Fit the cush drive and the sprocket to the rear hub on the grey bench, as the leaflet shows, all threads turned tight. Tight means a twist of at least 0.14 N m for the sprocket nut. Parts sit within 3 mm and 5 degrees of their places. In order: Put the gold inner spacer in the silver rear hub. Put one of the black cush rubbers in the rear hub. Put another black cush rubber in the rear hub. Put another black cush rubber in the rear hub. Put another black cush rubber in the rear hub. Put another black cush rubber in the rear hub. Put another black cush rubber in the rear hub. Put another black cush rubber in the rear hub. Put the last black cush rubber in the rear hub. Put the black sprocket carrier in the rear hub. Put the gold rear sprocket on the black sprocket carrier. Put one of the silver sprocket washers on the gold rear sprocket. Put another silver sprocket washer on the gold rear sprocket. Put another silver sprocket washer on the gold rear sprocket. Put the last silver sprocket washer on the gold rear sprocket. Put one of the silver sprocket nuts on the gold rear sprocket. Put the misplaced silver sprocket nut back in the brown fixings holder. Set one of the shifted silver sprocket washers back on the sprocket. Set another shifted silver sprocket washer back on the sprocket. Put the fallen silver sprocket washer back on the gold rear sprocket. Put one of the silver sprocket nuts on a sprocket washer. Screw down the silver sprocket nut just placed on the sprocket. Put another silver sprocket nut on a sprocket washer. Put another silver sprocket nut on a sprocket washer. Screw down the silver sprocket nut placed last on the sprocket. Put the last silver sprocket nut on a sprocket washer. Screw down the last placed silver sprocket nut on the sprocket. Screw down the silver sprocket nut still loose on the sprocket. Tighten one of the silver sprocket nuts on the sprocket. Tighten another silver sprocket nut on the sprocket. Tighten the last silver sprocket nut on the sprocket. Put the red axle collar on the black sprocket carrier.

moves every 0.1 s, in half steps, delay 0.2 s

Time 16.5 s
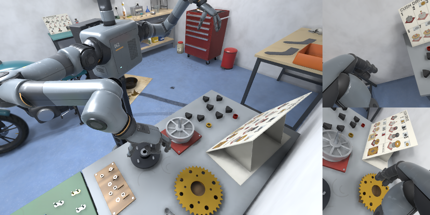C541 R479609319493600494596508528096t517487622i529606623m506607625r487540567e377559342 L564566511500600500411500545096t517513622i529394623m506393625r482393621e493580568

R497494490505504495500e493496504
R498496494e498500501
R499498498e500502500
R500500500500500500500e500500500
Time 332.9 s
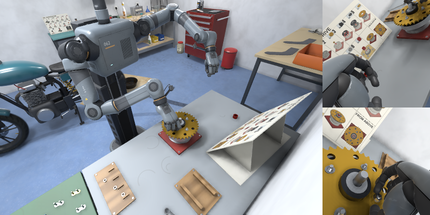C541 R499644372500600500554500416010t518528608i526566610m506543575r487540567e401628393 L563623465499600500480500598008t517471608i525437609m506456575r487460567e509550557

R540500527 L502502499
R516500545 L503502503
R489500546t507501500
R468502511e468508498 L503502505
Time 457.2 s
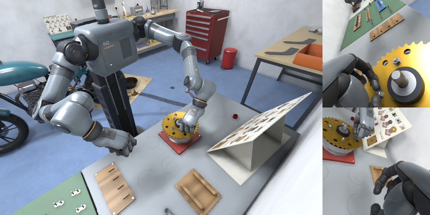C541 R454622327500600500600500502007t517530608i525563609m506544574r487540567e362607369 L520642368500600500560500580001t517468608i525445610m506455563r486458556e520574470

Lt503484492i499516489
Lt500499500i500501500
Lt500501500i500499500
Lt500502500i500498500
L500502500t500503500i500497500
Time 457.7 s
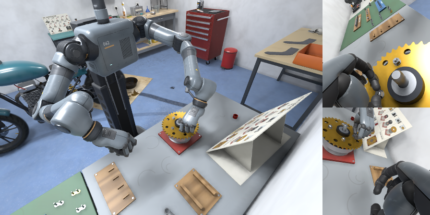C541 R454622327500600500600500502007t517530608i525563609m506544574r487540567e362607369 L520642368500600500560500580001t517468608i525445610m506455563r486458556e519574469

Lt500504500i500497500
Lt500506500i501492499m500501504r500501504
Lt500502500m500500506r500501505
Lt500499500i500496499m500500506r500500506
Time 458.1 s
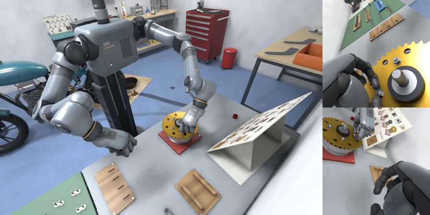C541 R454622327500600500600500502007t517530608i525563609m506544574r487540567e362607369 L521643368500600500560500580006t517471608i525442610m506455563r486458556e519574469

Lm500500506r500501506
Lm500500505r500501505
Lm500500505r500501504
Lm500500503
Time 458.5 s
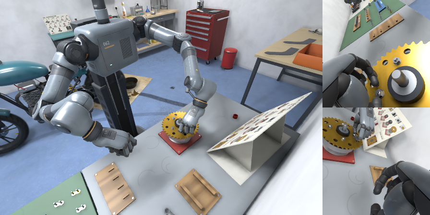C541 R454622327500600500600500502007t517530608i525563609m506544574r487540567e362607369 L521643368500600500560500580009t517472608i525436609m506456571r487459564e519574469

hold
hold
L500474500
L500448500
L500440500
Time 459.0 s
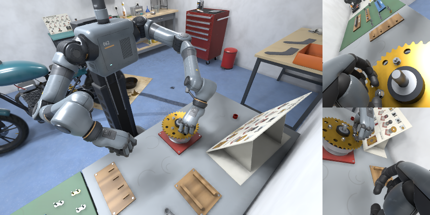C541 R454622327500600500600500502007t517530608i525563609m506544574r487540567e362607369 L520642368500600500560500580008t517471608i525436609m506456575r487460567e520573470

L501450502
L500470500
hold
L500500500
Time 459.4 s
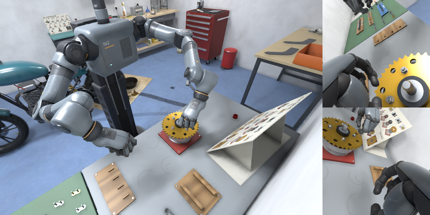C541 R454622327500600500600500502007t517530608i525563609m506544574r487540567e362607369 L520631368500600500561500580008t517471608i525436609m506456575r487460567e521569471

hold
L501496502
L500474500e503480503
L500450500e505470505
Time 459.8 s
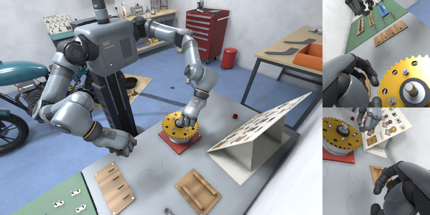C541 R454622327500600500600500502007t517530608i525563609m506544574r487540567e362607369 L521630368500600500561500580008t517471608i525436609m506456575r487460567e522569471

L498442501e505472505
L500450500e503478505
L500470500e502484499
hold
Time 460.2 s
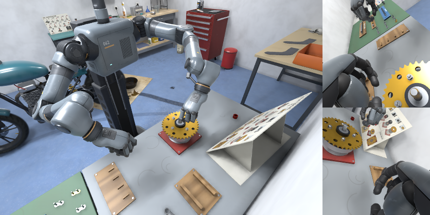C541 R454622327500600500600500502007t517530608i525563609m506544574r487540567e362607369 L520621368500600500561500580008t517471608i525436609m506456575r487460567e523564472

hold
hold
hold
L503500503500498500500
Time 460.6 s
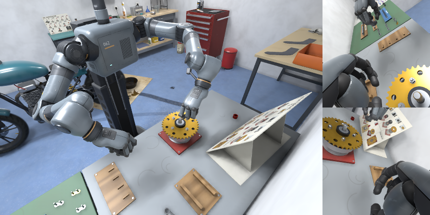C541 R454622327500600500600500502007t517530608i525563609m506544574r487540567e362607369 L520618368500600500561500580008t517471608i525436609m506456575r487460567e523562472

L509504510499496504500
L518508520498492509500e511518524
L529512530497486511500e515530542
L538514542493482514500e519536555
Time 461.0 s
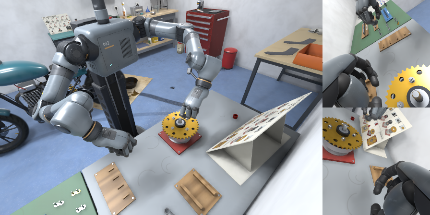C541 R454622327500600500600500502007t517530608i525563609m506544574r487540567e362607369 L521618369498600499559502581008t517471608i525436609m506456575r487460567e523562473

L550516555494478516500e518542570
L560518569494474518500e516544583
L567520582494470518500e511546594
L573520595493468514500e503544607
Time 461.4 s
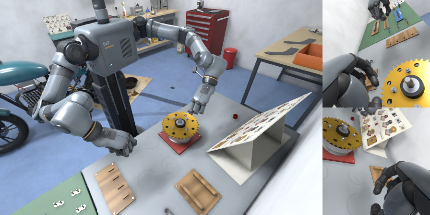C541 R454622327500600500600500502007t517530608i525563609m506544574r487540567e362607369 L532622381486599493543512590008t517471608i525436609m506456575r487460567e528572490

L579520610495466512500e495538615
L578518624496464509500e488526619
L572514632499464504500e480516619
L565508636502466501500e471504617
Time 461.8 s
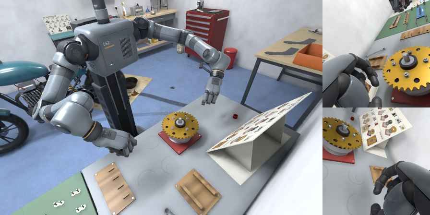C541 R454622327500600500600500502007t517530608i525563609m506544574r487540567e362607369 L549626405480597485517519597008t517471608i525436609m506456575r487460567e527580515

L554502635506470498500e467492608
L543498631509472494500e463480601
L530494622513476493500e460470591
L520488606512482491500e464460574
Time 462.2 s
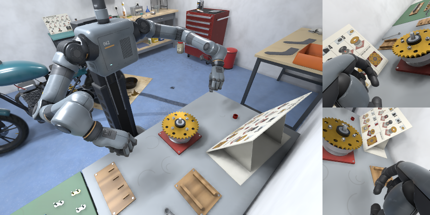C541 R454622327500600500600500502007t517530608i525563609m506544574r487540567e362607369 L562627435486598484493515599008t517471608i525436609m506456575r487460567e519579540

L510486593514486490500e463460564
L502486576514490492500e468460550
L497488559513492493500e476456535
L493488545513496493500e479460528
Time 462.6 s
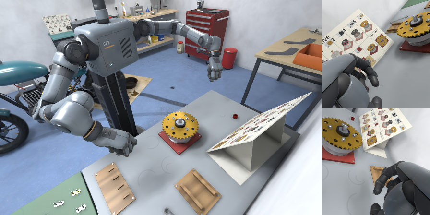C541 R454622327500600500600500502007t517530608i525563609m506544574r487540567e362607369 L564624454494599491483508598008t517471608i525436609m506456575r487460567e513572552

L492490531511498495500e484472519
L495494520507498496500
L497500511
L499498504502500499500
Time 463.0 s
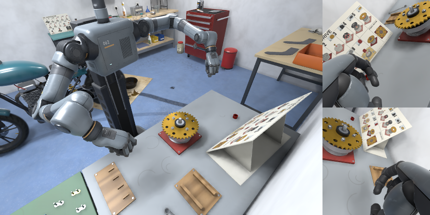C541 R454622327500600500600500502007t517530608i525563609m506544574r487540567e362607369 L563622463499600499480501598008t517471608i525436609m506456575r487460567e508564558

hold
L500500500
hold
L500498500
L497482495
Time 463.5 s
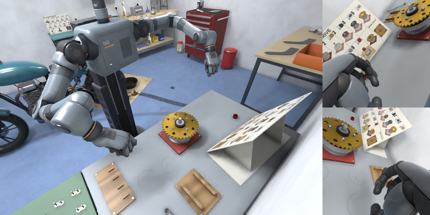C541 R454622327500600500600500502007t517530608i525563609m506544574r487540567e362607370 L563622464500600500480500598008t517471608i525436609m506456575r487460567e508562559

L490464484499498498500
L472470458500496494500
L453488432502494491500
L443502416502492491500
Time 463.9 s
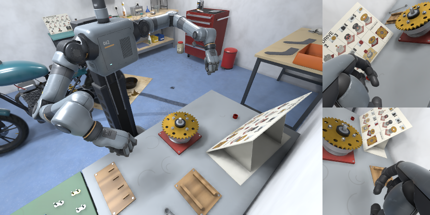C541 R454622327500600500600500502007t517530608i525563609m506544574r487540567e362607370 L561617461501600500479500598008t517471608i525436609m506456575r487460567e508560559

L441506410499490490500
L443508410499490488500
L442510412501492487500
L442510412501492487500
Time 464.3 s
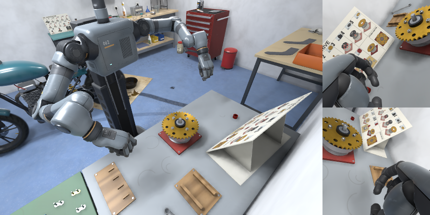C541 R454622327500600500600500502007t517530608i525563609m506544574r487540567e362607369 L548618441509600502472501596008t517471608i525436609m506456575r487460567e514572550

L439508411499490488500
L441508410499490488500
L442510412501492489500
L442510414501492489500
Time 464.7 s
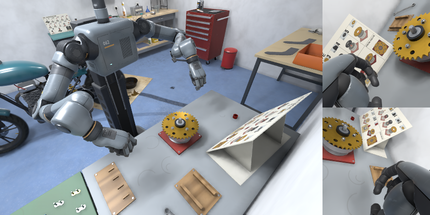C541 R454622327500600500600500502007t517530608i525563609m506544574r487540567e362607369 L537620424517599503466503594008t517471608i525436609m506456575r487460567e519584537

L442510414499490488500
L442510412499490488500e500528390
L442510412501492489500
L442510412501492489500
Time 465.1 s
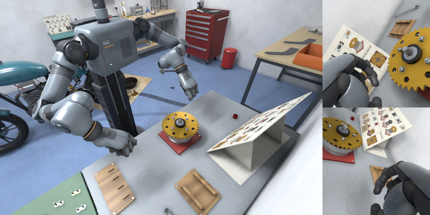C541 R454622327500600500600500502007t517530608i525563609m506544574r487540567e362607369 L523623402526597505458506591008t517471608i525436609m506456575r487460567e521596508

L442510414499490488500
L442512414499490488500
L443514416501492489500e462494396
L452532430500494492500
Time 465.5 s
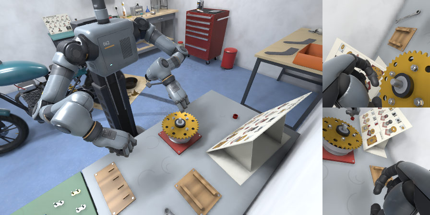C541 R454622327500600500600500502007t517530608i525563609m506544574r487540567e362607369 L512625385532594508453509588008t517471608i525436609m506456575r487460567e517599489

L466554449498494494500
L483558474499498496500
L496546493
L501528502
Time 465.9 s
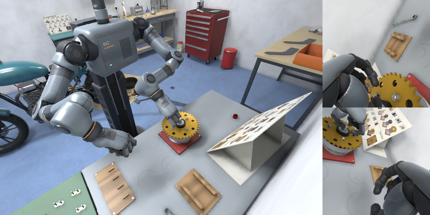C541 R454622327500600500600500502007t517530608i525563609m506544574r487540567e362607369 L503633371537592511449511585008t517471608i525436609m506456575r487460567e509599471

hold
hold
hold
L505506503500498500500
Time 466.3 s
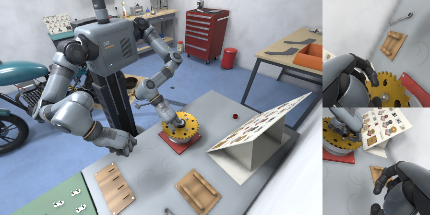C541 R454622327500600500600500502007t517530608i525563609m506544574r487540567e362607369 L503638371538592510449511585008t517471608i525436609m506456575r487460567e507601471

L508514506500496500500
L508516506500496500500
L505514503500496500500
L502512501
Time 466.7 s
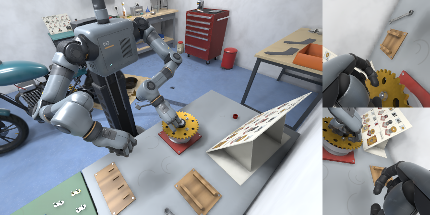C541 R454622327500600500600500502007t517530608i525563609m506544574r487540567e362607369 L505641372537592511448511584008t517471608i525436609m506456575r487460567e507602472

L500510500
L500506500
hold
hold
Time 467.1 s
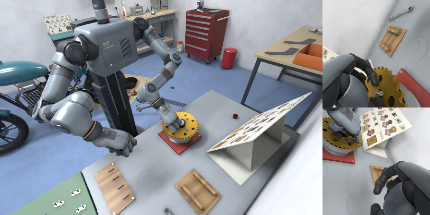C541 R454622327500600500600500502007t517530608i525563609m506544574r487540567e362607369 L505643372537592512447511584008t517471608i525436609m506456575r487460567e506603472

Lt501498500i500503500
Lt500496500i499505500
hold
Lt500497500i500505500
Lt500502500i499505500
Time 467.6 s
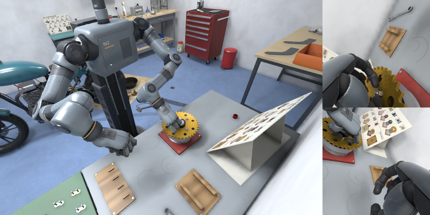C541 R454622327500600500600500502007t517530608i525563609m506544574r487540567e362607369 L505643372537592512447511584005t517469608i525440609m506456575r487460567e506603472

Li499505500
Lt501495497i500505497
Lt503482491i499514489m500500497r500500498
Lt505473484i499521481r500500497
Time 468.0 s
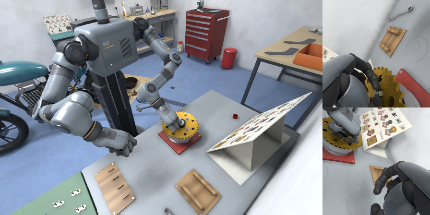C541 R454622327500600500600500502007t517530608i525563609m506544574r487540567e362607369 L505643372537592512447511584003t517470608i525444609m506456575r487460567e506603472

Lt505471482i498523480m500500497
Lt506470481i498525479m500500497r500500497
Lm500500497r500500497
Lt507470480m500500497
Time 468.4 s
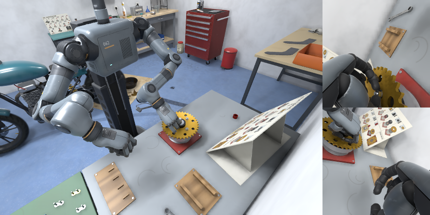C541 R454622327500600500600500502007t517530608i525563609m506544574r487540567e362607369 L505643372537592512447511584001t516468608i525445608m506456572r487460564e506603472

Li498526478m500500497r500500497
hold
Li498526477m500500497r500500497
hold
Lm500500497r500499498
hold
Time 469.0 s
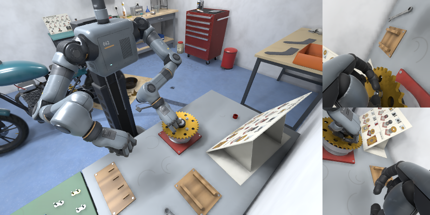C541 R454622327500600500600500502007t517530608i525563609m506544574r487540567e362607369 L505643372537592512447511584000t516467608i525444609m506456566r487460559e506603472

L502502501500502500500
L502502501500510500500m500499499r500499499
L502502501500518500500e519492516
L501502502500522500500
L501502502500522500500
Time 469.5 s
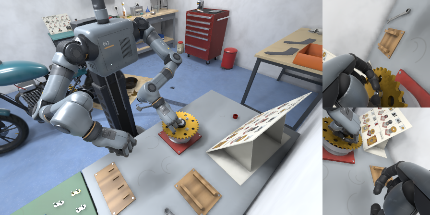C541 R454622327500600500600500502007t517530608i525563609m506544574r487540567e362607369 L505643372538592509453511587000t516467608i525444609m506455564r487458557e508602473

L501502502500522500500
L501502502500522500500
L501502502501522502500
L501502502501522502500
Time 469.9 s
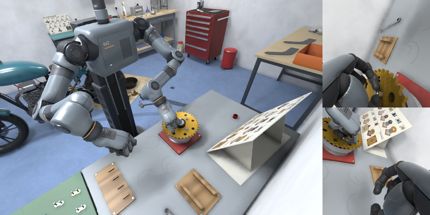C541 R454622327500600500600500502007t517530608i525563609m506544574r487540567e362607369 L505643371539592503466511593000t516467608i525444609m506455563r487458557e510601476

L501502502498524501500
L501502502500524500500
L501502502500522500500
L501502502500520500500
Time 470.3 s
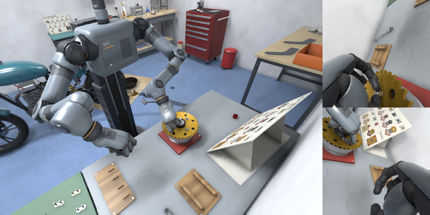C541 R454622327500600500600500502007t517530608i525563609m506544574r487540567e362607369 L505642371539592497482511598000t516466608i525444609m506455563r487458557e514600481

L501502502500514500500
hold
hold
Lt506477485i499521484r500499500
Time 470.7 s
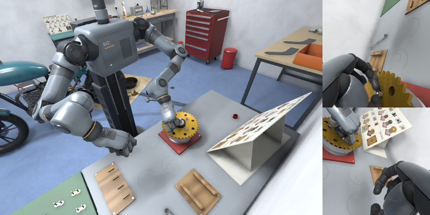C541 R454622327500600500600500502007t517530608i525563609m506544574r487540567e362607369 L504642371538592492493511599000t516466608i525444609m506455563r487458557e516598483

Lt502491496i499508496r500499500
Lt500501500i500499500r500501500
Lt500502500r500501500
Lt500503500i500498500
Lt500503500i500498500
Lt501505500i501494500m500500502r500500502
Li501493499m500501505r500501505
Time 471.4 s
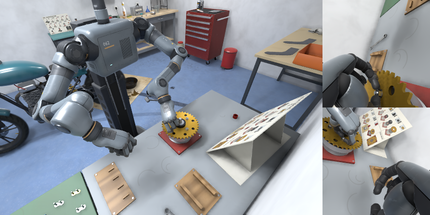C541 R454622327500600500600500502007t517530608i525563609m506544574r487540567e362607369 L505643371538592492493511599004t516468608i525442610m506455563r487458557e516598484

Lt501502499i501493499m500502507r500501505
Li500498500m500501508r500501506
Lt501499500m500500506r500501505
Lm500499504r500500504
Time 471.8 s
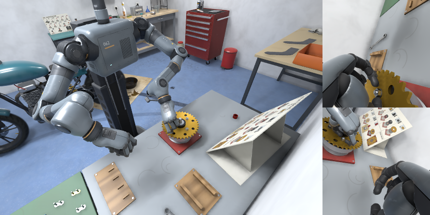C541 R454622327500600500600500502007t517530608i525563609m506544574r487540567e362607369 L505643371538592492493511599010t517472608i526436609m506456568r487459561e516598484

Li500501500r500500503
Lm500500501
Lm500500501
L500500500500498500500
